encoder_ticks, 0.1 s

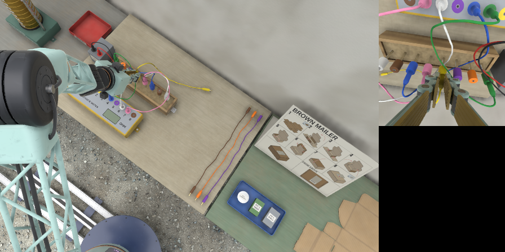R joints -38 44 115 -111 22 145, 770 427 158, 57 0 -82, 0 100 0, 11. Torso joints 155. Camera 419 0 1282, 26 8 -96, 58 -81 9
1616,2549,3360,785,2301,3697,11,155

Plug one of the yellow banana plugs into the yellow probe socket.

1615,2549,3361,783,2302,3699,26,155
